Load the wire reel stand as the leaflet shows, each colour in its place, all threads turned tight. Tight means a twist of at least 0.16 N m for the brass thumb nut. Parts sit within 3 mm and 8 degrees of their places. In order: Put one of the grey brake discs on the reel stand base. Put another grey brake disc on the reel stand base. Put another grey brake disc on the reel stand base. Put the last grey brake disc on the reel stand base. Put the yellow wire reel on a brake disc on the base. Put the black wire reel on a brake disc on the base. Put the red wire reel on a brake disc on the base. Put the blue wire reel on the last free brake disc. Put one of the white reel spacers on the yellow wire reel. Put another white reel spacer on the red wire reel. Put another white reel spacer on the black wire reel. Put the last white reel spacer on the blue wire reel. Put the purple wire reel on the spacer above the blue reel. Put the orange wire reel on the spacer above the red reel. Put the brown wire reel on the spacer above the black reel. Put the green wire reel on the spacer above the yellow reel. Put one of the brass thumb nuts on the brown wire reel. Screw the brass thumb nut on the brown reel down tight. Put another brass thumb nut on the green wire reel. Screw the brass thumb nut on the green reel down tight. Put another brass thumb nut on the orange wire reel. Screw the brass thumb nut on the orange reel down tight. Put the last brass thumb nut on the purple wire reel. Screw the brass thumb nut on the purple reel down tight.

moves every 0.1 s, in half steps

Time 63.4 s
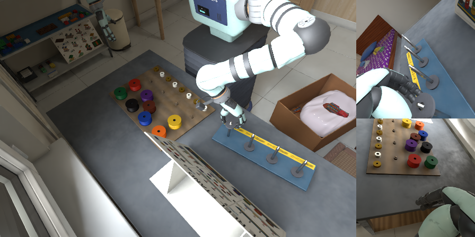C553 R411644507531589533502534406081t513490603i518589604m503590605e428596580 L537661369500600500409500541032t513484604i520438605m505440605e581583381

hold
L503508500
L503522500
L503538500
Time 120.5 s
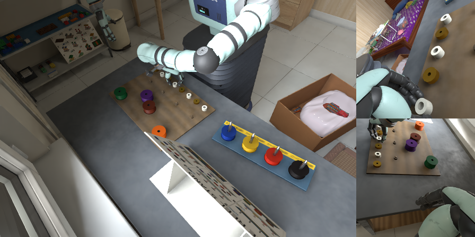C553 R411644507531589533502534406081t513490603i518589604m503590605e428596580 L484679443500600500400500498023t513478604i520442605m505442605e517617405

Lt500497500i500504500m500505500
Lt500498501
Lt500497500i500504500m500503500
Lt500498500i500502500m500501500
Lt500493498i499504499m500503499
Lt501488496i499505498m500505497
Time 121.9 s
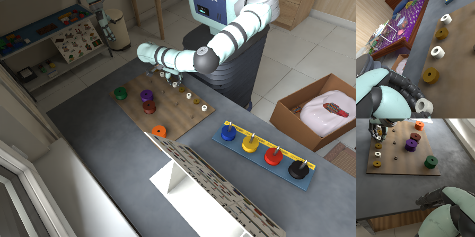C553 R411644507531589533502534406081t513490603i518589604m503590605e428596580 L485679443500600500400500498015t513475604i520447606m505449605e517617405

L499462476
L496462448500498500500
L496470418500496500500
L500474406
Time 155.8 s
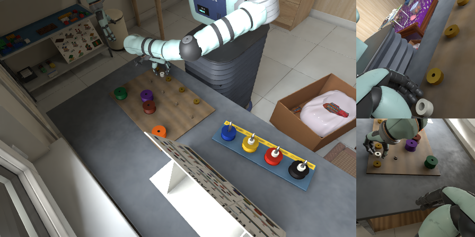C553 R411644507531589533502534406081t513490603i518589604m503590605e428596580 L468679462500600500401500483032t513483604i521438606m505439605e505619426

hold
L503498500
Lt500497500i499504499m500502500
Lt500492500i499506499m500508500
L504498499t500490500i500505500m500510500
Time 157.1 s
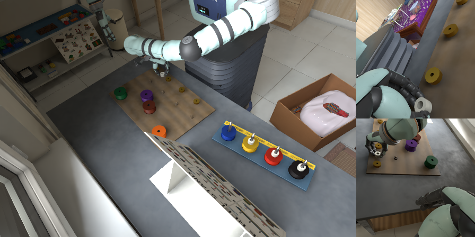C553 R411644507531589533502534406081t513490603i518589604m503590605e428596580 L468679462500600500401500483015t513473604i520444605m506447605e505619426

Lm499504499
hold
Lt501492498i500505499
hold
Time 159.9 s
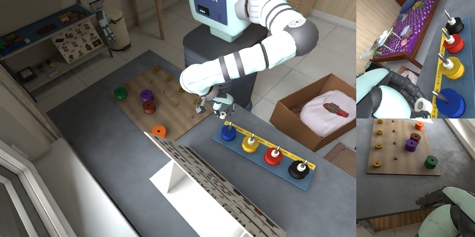C553 R411644507531589533502534406081t513490603i518589604m503590605e428596580 L531650371499600500401499483014t513473604i520445605m505449605e574583380

L555506479t500488496i499508498
L532512489
L513512498
L503508500
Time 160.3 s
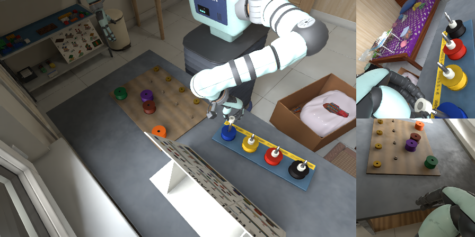C553 R411644507531589533502534406081t513490603i518589604m503590605e428596580 L537653369500600500401500483014t512474604i520446605m505449605e580584380

hold
hold
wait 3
L502498503
hold
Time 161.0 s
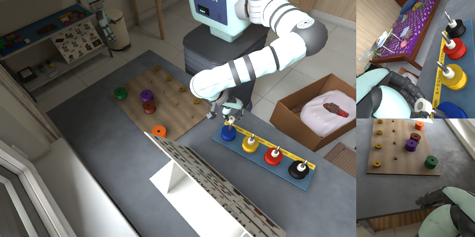C553 R411644507531589533502534406081t513490603i518589604m503590605e428596580 L537654369500600500401500483014t512474604i520446605m505449605e580584380

hold
hold
L502502499
L502508499
L502514499
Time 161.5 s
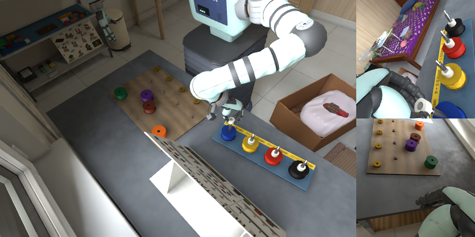C553 R411644507531589533502534406081t513490603i518589604m503590605e428596580 L537655369500600500401500483014t512474604i520446605m505449605e579585380

L503516500
L501516502t503488497
L501512502
hold
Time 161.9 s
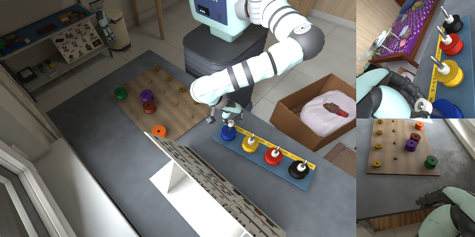C553 R411644507531589533502534406081t513490603i518589604m503590605e428596580 L537659369500600500401500483014t513474604i520446605m505449605e579587380

L501500502
hold
hold
L503510500
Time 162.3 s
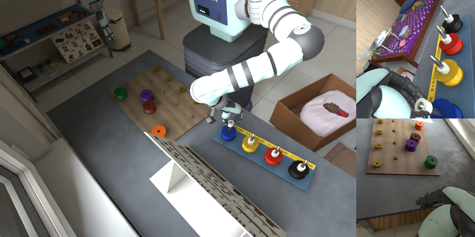C553 R411644507531589533502534406081t513490603i518589604m503590605e428596580 L537659369500600500401500483014t513474604i520446605m505449605e579587380

L503526500t501488497i499507498m500504499
L501536502
L501538502
L503526500t501490497i499506498m500504498
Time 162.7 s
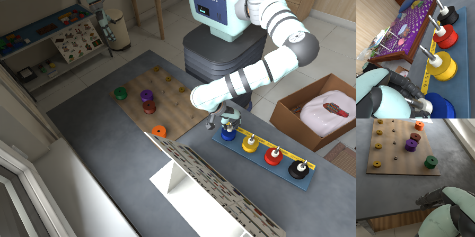C553 R411644507531589533502534406081t513490603i518589604m503590605e428596580 L537668369500600500401500483014t512474605i520446605m505449605e577591379

L503514500t501493498i499504499m500503499
Lt500498500i500502500m500501500
L501500502t500501500i500499500m500499500
Lt500501500i500499500m500499500
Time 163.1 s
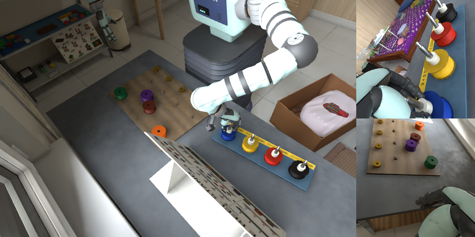C553 R411644507531589533502534406081t513490603i518589604m503590605e428596580 L537669369500600500401500483017t512476605i520445606m505448606e577593379

Lt500501500i500498500m500498500
Lt500502500i500497500m500497500
Lt500506500i500495500m500493500
Lt500508500i500494500m500492500
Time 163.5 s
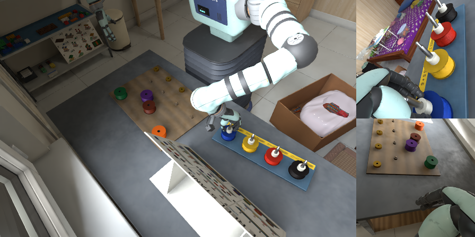C553 R411644507531589533502534406081t513490603i518589604m503590605e428596580 L537669369500600500401500483025t512479605i520441606m505443606e577593379

Lt501506500i500496500
hold
hold
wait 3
L503474500500510500500t500504500i500496500m500496500
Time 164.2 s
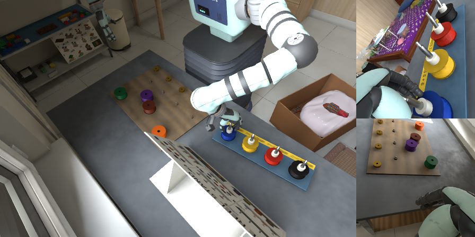C553 R411644507531589533502534406081t513490603i518589604m503590605e428596580 L537669369500600500401500483033t513483605i520438606m505438606e577593379

L501446502500520500500t500509500i500491500m500490500
L495422504500532500500t500514500i500486500m500485500
L484412505500542500500t500513500i500487500m500487500
L448444511500552500500t500509499
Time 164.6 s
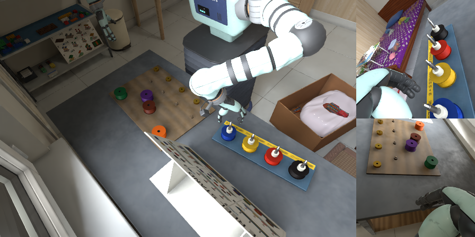C553 R411644507531589533502534406081t513490603i518589604m503590605e428596580 L535654369499600500400499507058t513496605i520425606m505425606e578582381

L416484518499558498500
L401504524499560498500
L400510530500562500500
L404510539501562502500
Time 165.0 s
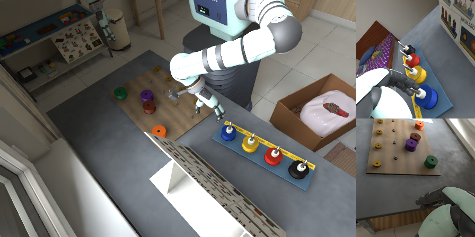C553 R411644507531589533502534406081t513490603i518589604m503590605e428596580 L514654374501600500414501551066t513500604i520421606m505422606e561581382

L407510546500562503500
L410510550500562503500
L412512553501564502500
L415512556501564502500
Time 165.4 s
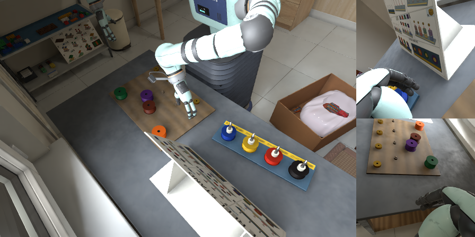C553 R411644507531589533502534406081t513490603i518589604m503590605e428596580 L494656385501600500448501585066t513500604i520421606m505422606e545581386

L415512560500562503500e445516521
L419512565500562503500e447520522
L424512569501562502500
L428512574501562502500
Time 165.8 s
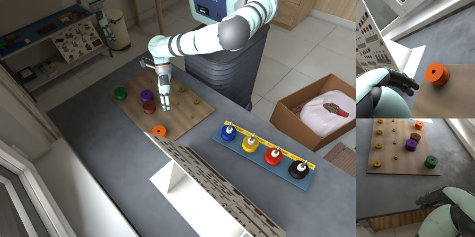C553 R411644507531589533502534406081t513490603i518589604m503590605e428596580 L475660400501600499493501600066t513500604i520421606m505422606e532584392

L433512577502562503500
L439516583502560503500
L444516582502558503500
L447516567501550502500
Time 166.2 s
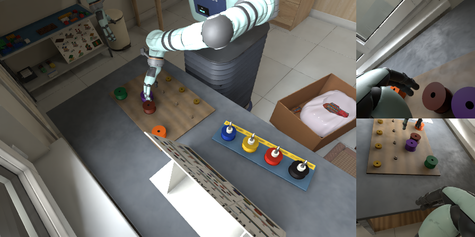C553 R411644507531589533502534406081t513490603i518589604m503590605e428596580 L461663418501600499539501592066t513500604i520421606m505422606e523586398

L452518546501540502500
L469520525502530503500
L487520512502520503500
L498512504501510502500
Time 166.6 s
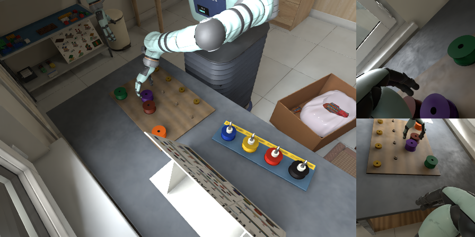C553 R411644507531589533502534406081t513490603i518589604m503590605e428596580 L453668424500600499560501580066t513500604i520421606m505422606e519590401

hold
hold
L502512499
L502528499e492516506
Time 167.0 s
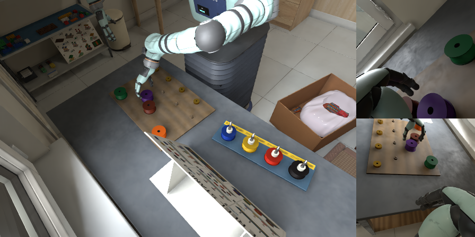C553 R411644507531589533502534406081t513490603i518589604m503590605e428596580 L453670424500600499561501579066t513500604i520421606m505422606e519592401

L502528499e490510510
L503522500e492508509
L503514500e495508504
L503506500e498508501
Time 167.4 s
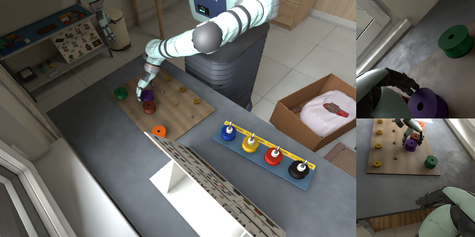C553 R411644507531589533502534406081t513490603i518589604m503590605e428596580 L453676424500600499561501580066t513500604i520421606m505422606e517593402

Le500504500
L503498500
hold
Lt500496500i500501499m500502499
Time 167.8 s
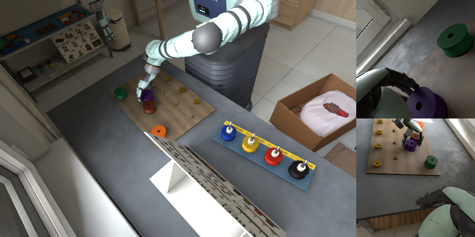C553 R411644507531589533502534406081t513490603i518589604m503590605e428596580 L453676424500600499561501580066t513500604i520421606m505422606e517594402

Lt500490500i500507499m500508499
Lt500493501i500511500m500511500
Lt500494500i500506500m500505500
Lt499500500i500506500
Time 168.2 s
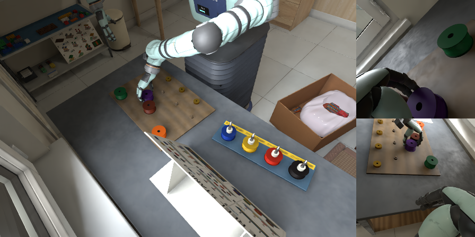C553 R411644507531589533502534406081t513490603i518589604m503590605e428596580 L453676424500600499561501580052t513494605i520429605m505429605e517594402

Lt500494500i500501500m500501500
Lt501489499i499503500m500504499
Lt501484499i499505500m500506499
Li499506500
Lt501485499i500508500m500508499
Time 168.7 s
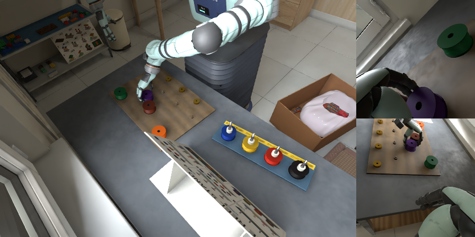C553 R411644507531589533502534406081t513490603i518589604m503590605e428596580 L453676424500600499561501580049t513491605i520429605m505430605e517594402

hold
hold
L503474500
L504448499
L514426492
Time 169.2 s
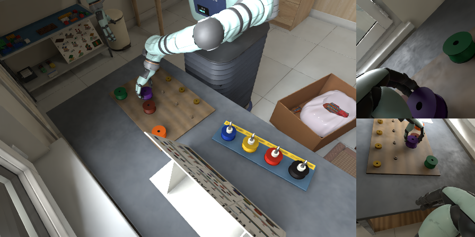C553 R411644507531589533502534406081t513490603i518589604m503590605e428596580 L453669424500600499561501579049t513492605i521430606m505430605e518590402

L528414481502500499500
L551434457
L567464436
L568478420500500500500
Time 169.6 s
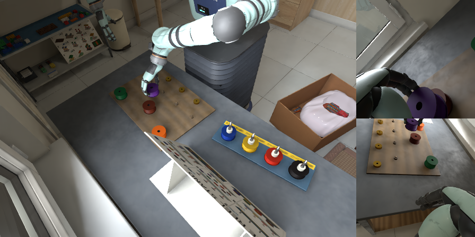C553 R411644507531589533502534406081t513490603i518589604m503590605e428596580 L464657413500600500561500579049t513492605i521430606m505430605e531579394

L564480412
L569482419
L577482426
L583482431
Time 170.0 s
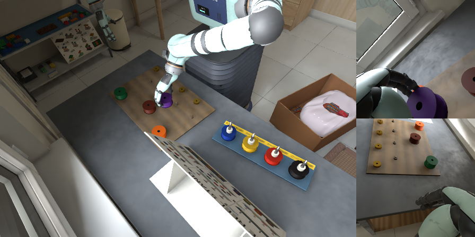C553 R411644507531589533502534406081t513490603i518589604m503590605e428596580 L480654395499600500561500579049t513492605i521430606m505430605e552576385

L586482434
L589484439
L590484443
L593484448
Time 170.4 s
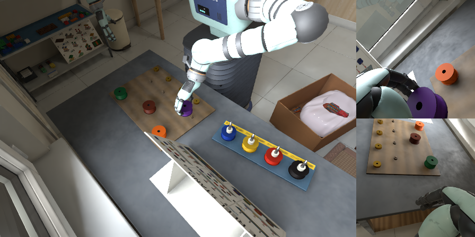C553 R411644507531589533502534406081t513490603i518589604m503590605e428596580 L499651382499600500561500579049t513492605i521430606m505430605e577574383

L595484454
L598484457
L601484462
L602484469
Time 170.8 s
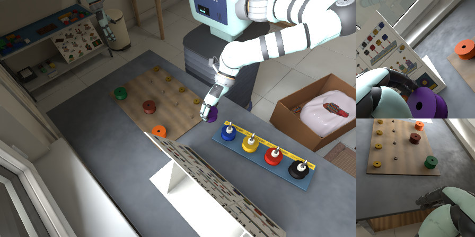C553 R411644507531589533502534406081t513490603i518589604m503590605e428596580 L521648372499600500561500579049t513492605i521430606m505430605e603576389

L598486477
L580498483
L557510490
L532516496
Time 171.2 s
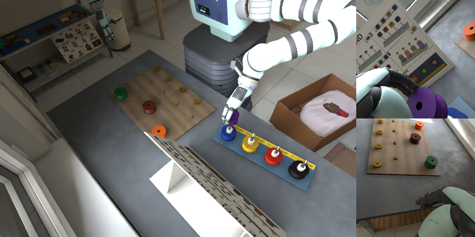C553 R411644507531589533502534406081t513490603i518589604m503590605e428597580 L537649369499600500561500579049t513492605i521430606m505430605e620579399

L513514500
L504506502
hold
hold
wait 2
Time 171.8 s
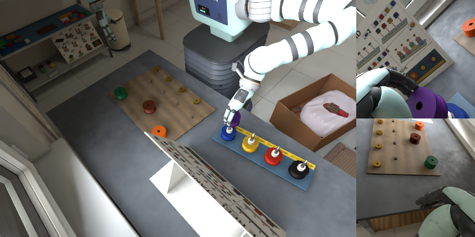C553 R411644507531589533502534406081t513490603i518589604m503590605e428597580 L537650369500600500561500579049t513492605i521430606m505430605e621579399

L500502500
L499508498
L498512501
L500516503
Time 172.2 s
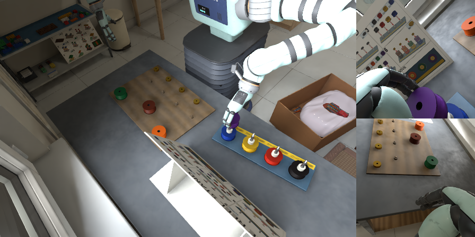C553 R411644507531589533502534406081t513490603i518589604m503590605e428597580 L537653368500600500561500579049t513492605i521430606m505430605e619579398

L501516502
L503510500
L503504500
hold
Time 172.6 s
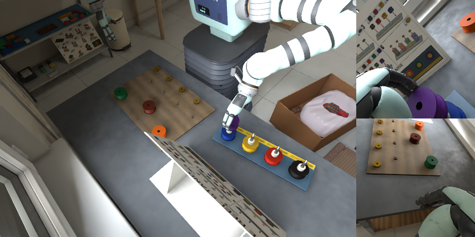C553 R411644507531589533502534406081t513490603i518589604m503590605e428597580 L537656368500600500561500579049t513492605i521430606m505430605e618579397

hold
L501496502
L501498502
L501514502
L501530502
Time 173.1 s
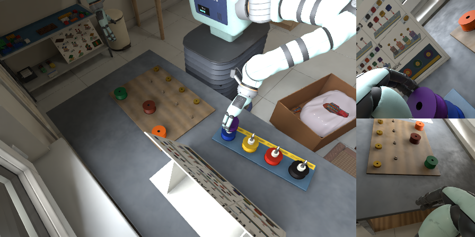C553 R411644507531589533502534406081t513490603i518589604m503590605e428597580 L537659368500600500561500579049t513492605i521430606m505430605e617580397

L501528502
L501518502t501489499i499506499m500505499
L501506502t500496500i500502500m500502500
Lt500501500i500499500m500499500
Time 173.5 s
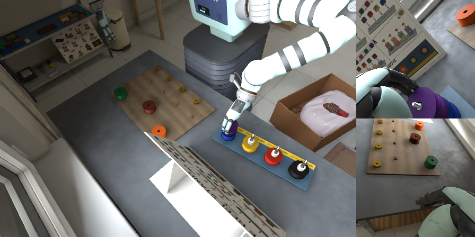C553 R411644507531589533502534406081t513490603i518589604m503590605e428596580 L537663368500600500561500579050t513493605i521429605m505430605e615580395

Lt500501500i500498500m500499500
Lt500501500i500498500m500498500
L501498502t500502500i500497500m500497500
Lt500504500i500496500m500496500
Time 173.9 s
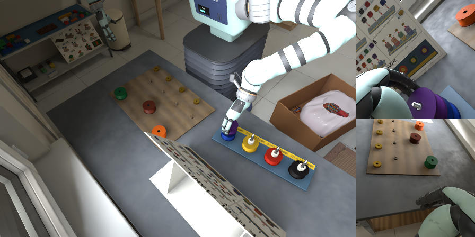C553 R411644507531589533502534406081t513490603i518589604m503590605e428596580 L537663368500600500561500579055t513495605i521426605m505427605e615580395

Li500497500
Lt500502500
hold
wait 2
L497474502500494500500t500503500i499497500m500497500
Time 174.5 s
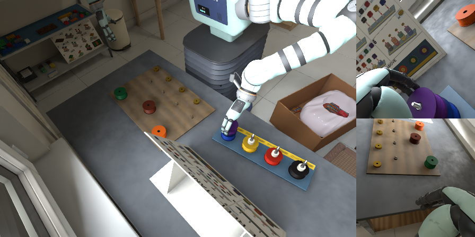C553 R411644507531589533502534406081t513490603i518589604m503590605e428597580 L537662368500600500560500580060t513497605i521424605m505424605e615580395

L485454506500486500500
L452468519500482500500
L416490528500480500500e398486444
L398502531500480500500e364484441
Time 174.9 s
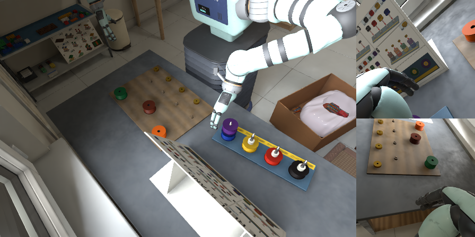C553 R411644507530589533502534406081t513490603i518589604m503590605e428597580 L523657373500600500548500588066t513500605i520421606m505422605e605578389

L397508529500478500500
L399510528500478500500
L399510522498480501500
L398512516498480501500
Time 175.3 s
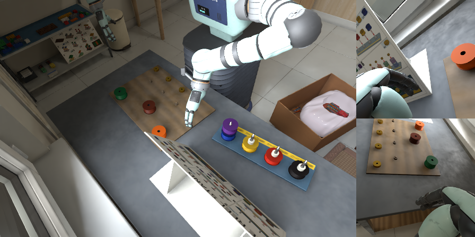C553 R411644507531589533502534406081t513490603i518589604m503590605e428596580 L500660378500600500533500594066t513500605i520421606m505422605e574578382

L397514509500478500500
L398514493500480500500
L401512481498480501500
L418514476500478503500
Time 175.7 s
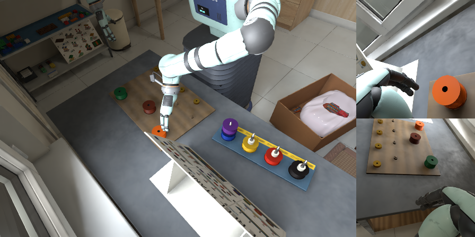C553 R411644507531589533502534406081t513490603i518589604m503590605e428596580 L477664377501600501516499599066t513500605i520421606m505422605e548583384

L438516476500480503500
L464518482498486501500
L484518489498490501500
hold
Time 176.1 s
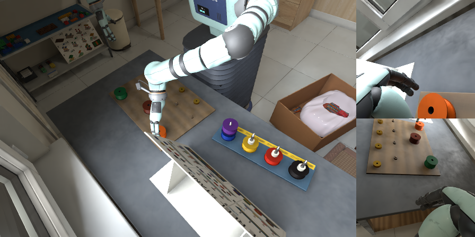C553 R411644507531589533502534406081t513490603i518589604m503590605e428596580 L469668374501600501506499600066t513500605i520421606m505422605e537588388

L503500498498498501500
hold
hold
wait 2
L503498498
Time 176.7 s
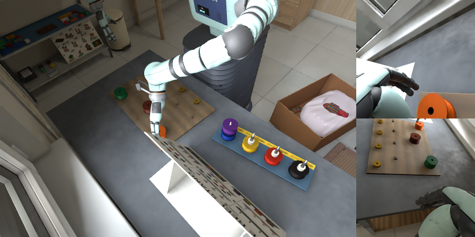C553 R411644507531589533502534406081t513490603i518589604m503590605e428596580 L469668374500600500505500600066t513500605i520421606m505422605e537589388

hold
hold
L504496499
hold
hold
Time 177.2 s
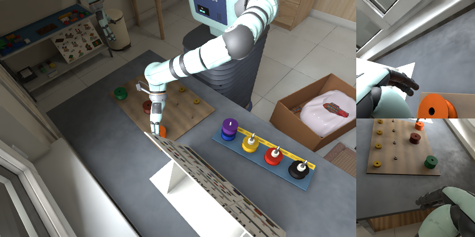C553 R411644507531589533502534406081t513490603i518589604m503590605e428596580 L470668373500600500505500600066t513500605i520421606m505422605e537589388

L503514500
L503528500
L503528500
L503522500
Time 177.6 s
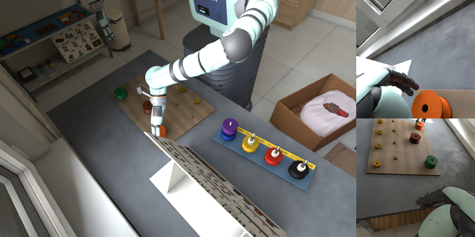C553 R411644507531589533502534406081t513490603i518589604m503590605e428596580 L470673373500600500505500600066t513500605i520421606m505422605e536592388

L503514500
L503506500
hold
hold
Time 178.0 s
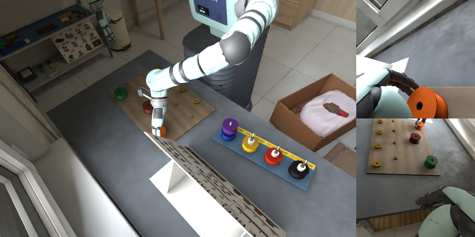C553 R411644507531589533502534406081t513490603i518589604m503590605e428596580 L470676373500600500505500600066t513500605i520421606m505422605e535594388

Lt500498500i500502500m500503500
Lt500492500i500508500m500508500
L503498500t500489500i500511500m500511500
Lt500499500i500499500m500501500
Lt500495500i500501500m500502500
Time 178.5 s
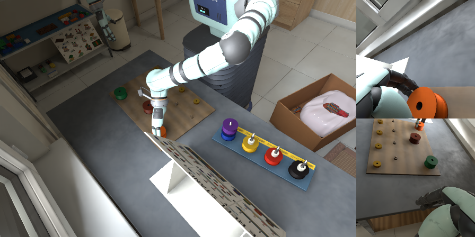C553 R411644507531589533502534406081t513490603i518589604m503590605e428596580 L470676373500600500505500600054t513494605i520427606m505429605e535594388

Lt500490500i500504500m500504499
Lt501486499i500507500m500507499
hold
Lt501487499i500507500m500508499
Li499508499
hold
L503494500
